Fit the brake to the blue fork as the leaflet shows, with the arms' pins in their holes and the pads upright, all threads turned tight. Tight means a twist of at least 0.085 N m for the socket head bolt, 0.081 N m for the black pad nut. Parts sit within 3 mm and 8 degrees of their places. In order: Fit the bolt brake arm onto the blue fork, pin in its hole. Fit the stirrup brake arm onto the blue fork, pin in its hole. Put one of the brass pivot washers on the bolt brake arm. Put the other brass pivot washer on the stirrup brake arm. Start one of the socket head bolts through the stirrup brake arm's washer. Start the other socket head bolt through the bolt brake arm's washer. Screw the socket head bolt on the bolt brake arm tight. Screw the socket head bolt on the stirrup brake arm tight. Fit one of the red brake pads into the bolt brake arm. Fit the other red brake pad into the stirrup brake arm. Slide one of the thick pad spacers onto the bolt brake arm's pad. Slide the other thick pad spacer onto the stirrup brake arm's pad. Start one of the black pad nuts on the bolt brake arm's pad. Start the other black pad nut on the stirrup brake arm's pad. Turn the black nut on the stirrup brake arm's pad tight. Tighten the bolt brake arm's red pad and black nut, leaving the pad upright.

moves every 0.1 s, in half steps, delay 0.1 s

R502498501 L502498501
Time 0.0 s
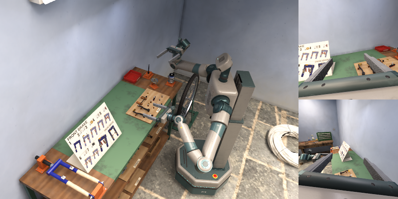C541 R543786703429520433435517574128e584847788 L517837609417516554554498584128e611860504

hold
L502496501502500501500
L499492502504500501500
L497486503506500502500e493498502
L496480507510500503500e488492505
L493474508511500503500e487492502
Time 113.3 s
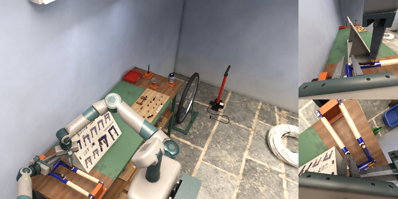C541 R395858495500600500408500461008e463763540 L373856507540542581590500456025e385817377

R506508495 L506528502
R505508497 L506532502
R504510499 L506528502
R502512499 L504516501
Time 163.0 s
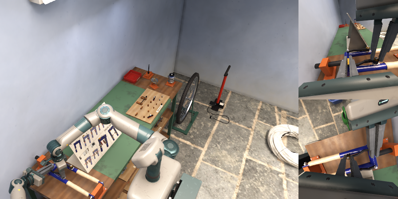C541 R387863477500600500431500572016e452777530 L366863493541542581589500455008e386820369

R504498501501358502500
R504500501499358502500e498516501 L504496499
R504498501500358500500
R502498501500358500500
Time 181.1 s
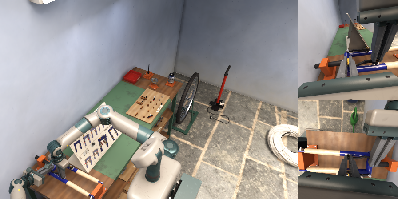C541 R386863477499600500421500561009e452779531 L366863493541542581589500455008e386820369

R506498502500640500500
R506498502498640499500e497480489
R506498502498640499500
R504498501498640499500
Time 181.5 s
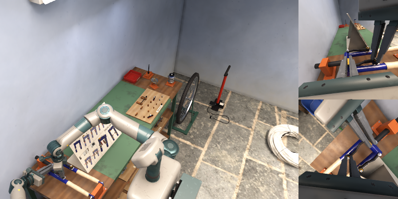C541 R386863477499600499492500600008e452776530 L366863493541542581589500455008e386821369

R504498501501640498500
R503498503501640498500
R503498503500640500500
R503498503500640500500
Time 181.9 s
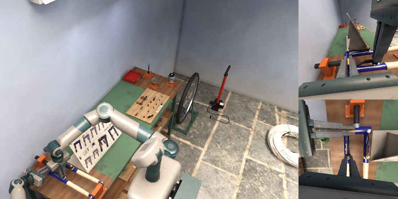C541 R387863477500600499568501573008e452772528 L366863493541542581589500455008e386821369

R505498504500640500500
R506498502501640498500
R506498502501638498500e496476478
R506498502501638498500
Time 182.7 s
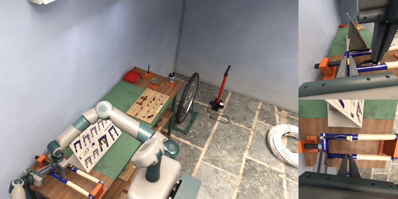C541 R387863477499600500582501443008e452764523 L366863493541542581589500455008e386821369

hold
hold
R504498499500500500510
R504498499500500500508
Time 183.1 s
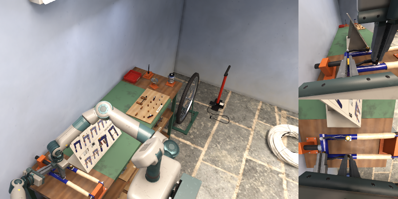C541 R387863477500600500581500441009e452763523 L366863494541542581589500455008e386821369

hold
hold
R502498501500474500500
R502498501500426500500
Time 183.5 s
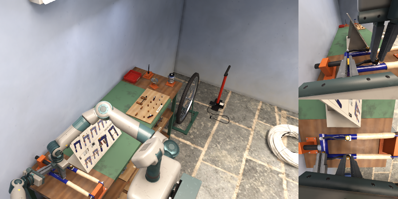C541 R387863477500600500581500442016e452763523 L366863493541542581589500455008e386821369

R502498501500384500500
R503498503500360500500
R503498503499354502500
R504498501500352500500
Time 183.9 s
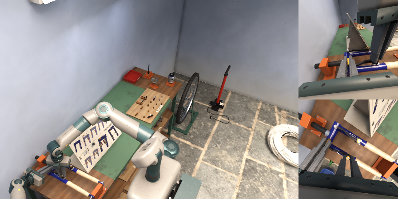C541 R387863477500600500600500504016e452767525 L366863493541542581589500455008e386821369

R504498501500378500500
R504498501500424500500
R504498501500468500484
hold
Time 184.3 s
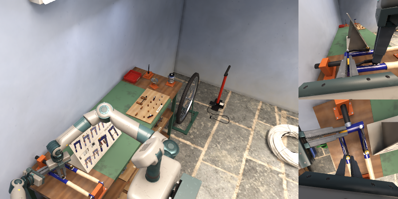C541 R387863477500600500577500564016e452772527 L366863493541542581589500455008e386821369

R504498501500500500500
hold
R506498502500528500500
R506498502500574500500e497486489
R506498502500618500500
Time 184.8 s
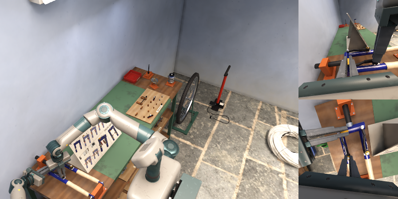C541 R386863477500600500578500563009e452772528 L366863493541542581589500455008e386820369

R503498503500642500500
R505498504501650498500
R506498502501650498500
R506498502501624498500
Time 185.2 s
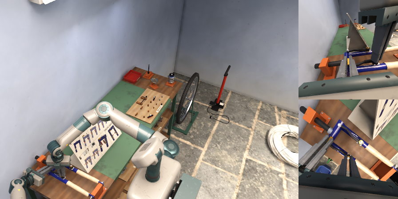C541 R386863477499600500600501493009e452767526 L366863493541542581589500455008e386820369

R504498499500576500500
hold
hold
hold
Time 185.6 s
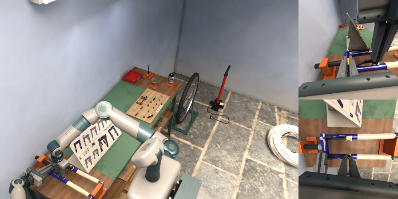C541 R387863477500600500581500442008e452764523 L366863493541542581589500455008e386820369

hold
R504498501500500500510 L504496501500500500516
R504498501500500500508
hold
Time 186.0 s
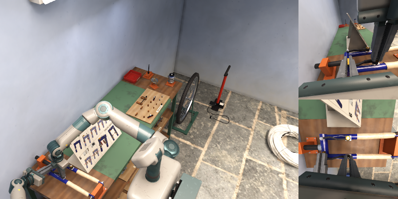C541 R387863477500600500581500441018e452764523 L366863494541542581589500455010e386820369

hold
R503484503500492500500 L500486494
R506460508500480500500 L496462484
R511442518500454500500 L488430469
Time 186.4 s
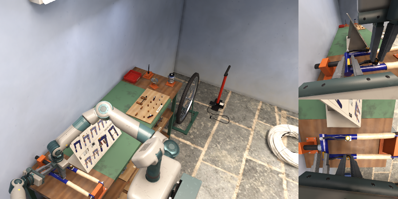C541 R387863477500600500581500442016e452764523 L366863493541542581589500455024e386820369

R520438531500424500500 L480408454
R525440541500398500500 L473392438
R526442545500386500500 L468380428
R524428545502392501500 L464372420e498432451
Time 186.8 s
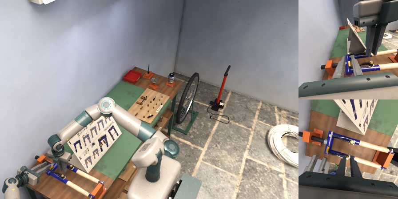C541 R389854481500600500597500477016e456760529 L363849486540542581590500455024e385813362

R521404540503406503500 L462370418e498430460
R522392551512424510500 L463370416500500500500
R527400575522436523500e570434550 L463368416500498500500
R530424601533442537500e592432568 L470380420498484499500
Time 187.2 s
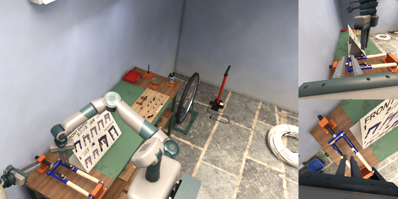C541 R392839489497600502594502535016e463756537 L355827472540542581590500456024e385801353

R532442614538444547500 L482400428494462500500
R532452614539444549500 L498436443492440500500
R532454610539444549500 L511466457490428499500
R529458599537448544500 L517488470492428498500
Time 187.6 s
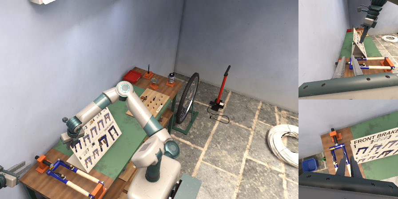C541 R397828507470594517574512566016e481745550 L351810460525545586596499473024e389790336

R525466585531456536500 L520498481494438498500
R520474571526464531500e590518563 L518504489494448498500
R519474562523468528500e584522555 L516508490494456498500
R517476553522470525500e581526550 L516508488494458498500
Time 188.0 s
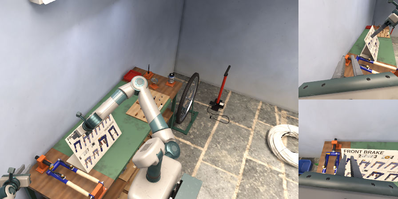C541 R401821522443579521549512586016e500746563 L353809455491549587599498512024e397781320

R519476549520474525500e578532546 L519508487496460499500
R518478545518476522500 L519506487496462499500e509470498
R516478544516476522500 L518506489494462498500e496500505
R514480542517476520500 L517510486492454498500e487514517
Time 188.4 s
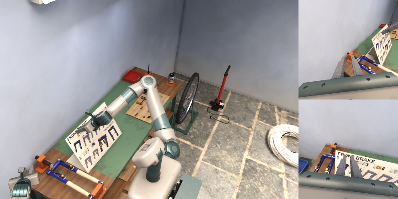C541 R404818531429567520533507594016e515750572 L356811453471551581594498535024e401772317

R516482538515478519500 L518512482492444498500e478514531
R514484529512484516500 L518508482494444500500e475502542
L515502484496452501500e475494547
L512500487498468501500e483490537
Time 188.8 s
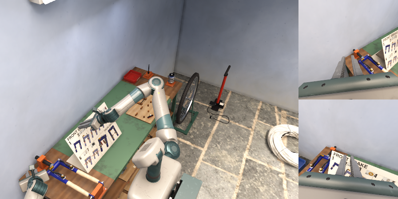C541 R406815538419557515519501598016e527757577 L359813450450555567579499561024e398773321

L507502492498482499500
hold
hold
L502498499
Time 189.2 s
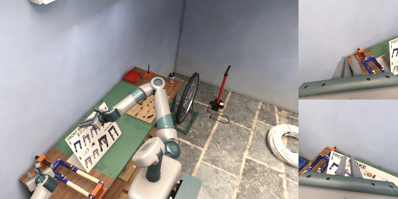C541 R406814539418555515518500598016e528758578 L360814449440556558570500572024e396772325

hold
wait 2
R499498498 L501498498
hold
hold
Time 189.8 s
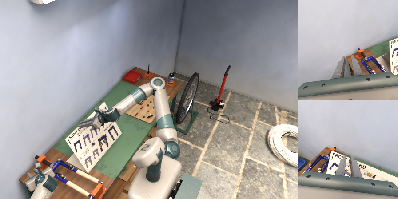C541 R406814539418555515518500598016e528758578 L360814449441556558570500572024e396772325

hold
hold
B500496497
B499484488
B498468475
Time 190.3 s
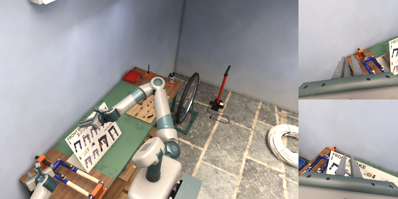C541 R407814540418556516519500598016e529757578 L360814450441556558570500571024e396772326

B497454464
L514494517 B496444456
B496440452
B496441453
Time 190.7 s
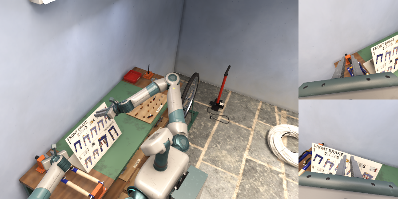C541 R432814570421556524529500596016e553758593 L376814486448556564577500563024e397772354

B496449459
B497460468
B498475479
B500488489
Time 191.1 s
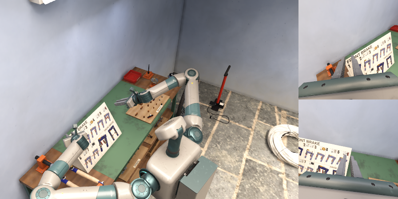C541 R460814597423555532539501592016e585757607 L396813520454556569584501555024e402772388

B502489490
B505477481
B507460468
B508448459
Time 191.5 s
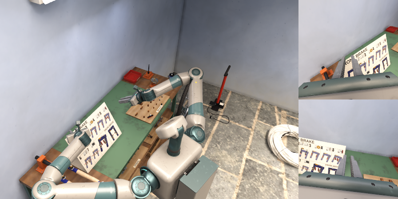C541 R468813604425556537543499590016e595757611 L399814530458556572586499551024e403772400

B509441453
B509440453
B508446456
B507456464
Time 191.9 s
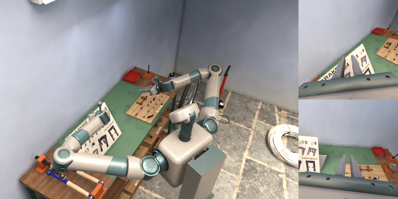C541 R506815639430555545555501584016e629758625 L428814574467556576592501539024e411772440

B505470474
B503485487
B503491491
B508483485
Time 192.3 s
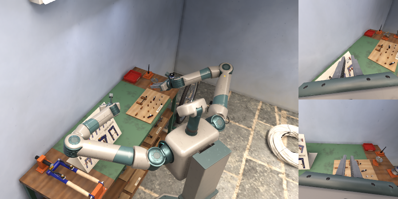C541 R523814650433555550560501580016e648757631 L441813590472556578594500533024e418772462

B514468473
B518455463
B521447455
B523444452
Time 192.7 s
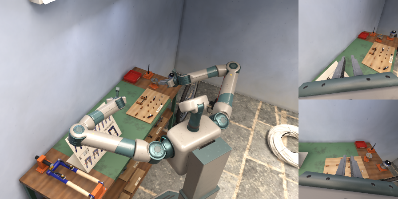C541 R543814667438556556567500574016e665758636 L457814614480556580597499525024e423772485

B522446454
B519454461
B514466470
B508480482
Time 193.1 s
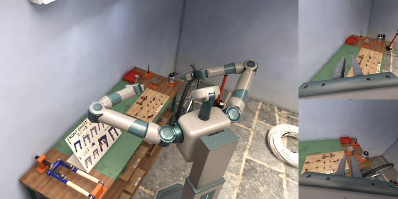C541 R580815690445555562575501566016e697758644 L488814648489556582599500513024e437772525

hold
hold
hold
hold
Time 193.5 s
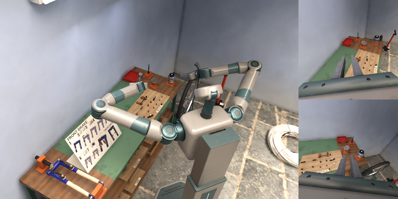C541 R585814691446555564576500564016e704757645 L492814652491556582599500511024e441772533

hold
hold
hold
hold
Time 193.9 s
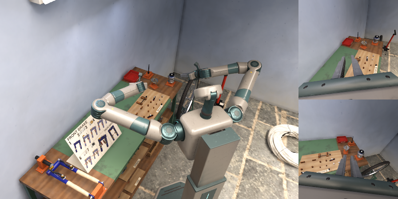C541 R585814692446556564577500564016e704758645 L493814653491556582599500511024e441772534

hold
hold
hold
hold
L514514510498504499500
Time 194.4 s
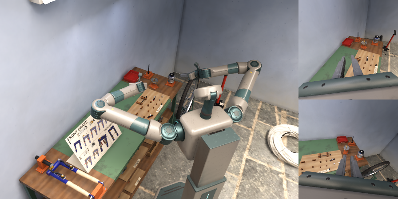C541 R585814692446555564577500564016e704757645 L492814652491556582599500511024e441772534

L527534523498508501500
L546562541494514500500
L562584556491518502500e522526586
L574600566489520501500e527532598
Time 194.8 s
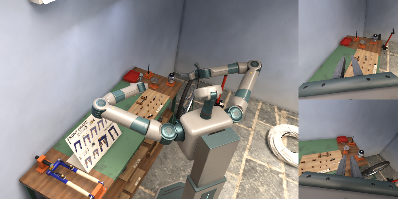C541 R585814692446555564577500564016e704757645 L496819656494557582600500507024e442774539

L579606572491522502500e535536605
L581608570492522500500e538544601
L581610570492524500500e545546601
L581610570489524501500
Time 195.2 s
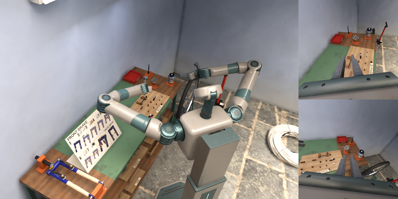C541 R585814692446556564577500564016e704757645 L509837668503562578600501495024e447779556

L581610572489524501500
L577608571491522502500e559552595
L570606567492520500500e561550587
L555598560494514500500e559550576
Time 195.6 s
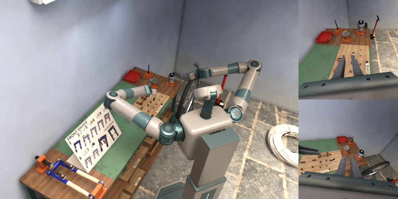C541 R585814692446556564577500564016e704757645 L522856681514568572598501481024e456787573

L540592554496510499500e552554562
L526578545e542554546
L514566536e535548536
L506540523502500501500
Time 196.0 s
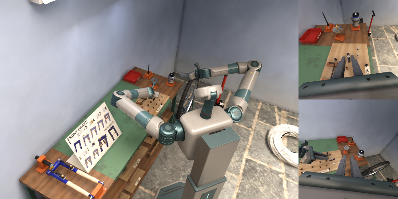C541 R585814692446555564577500564016e704758645 L531873691519570569596500474024e465796584

hold
hold
hold
L497516495
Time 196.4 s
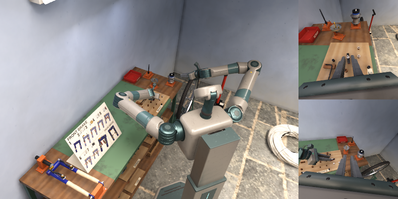C541 R585814692446556564577500564016e704758645 L532878694519570569596500474024e468800586

L497534497
L497546497500502500500
L497542497
L497530497
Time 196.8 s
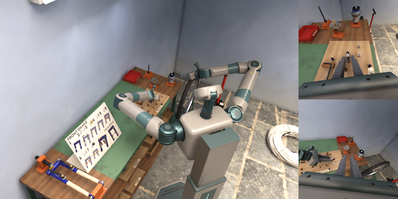C541 R585814692446555564577500564016e704758645 L531883694519570569596500473024e468804586

L499514496
hold
hold
hold
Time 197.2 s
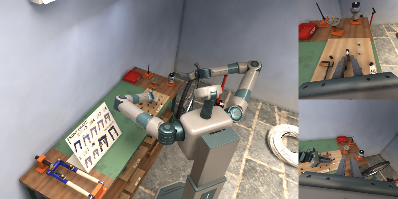C541 R585814692446555564577500564016e704758645 L531887694520570569596500473024e468807586

L499498498502500501493
Le505496506
L501498498500500500493
L501496498
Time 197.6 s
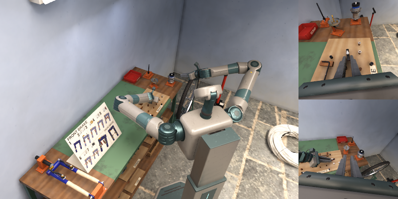C541 R585814692446556564577500564016e704758645 L531887694519569570596500473011e468807586

L501498498500500500496
hold
L499486496500500500496
L499464496500500500504
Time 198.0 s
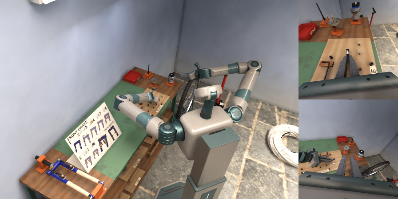C541 R585814692446555564577500564016e704758645 L531887694519569569596501473011e469806586

L495440488
L489426476502498499500
L470420455504492499500e458460458
L447420434506486500500e444470437
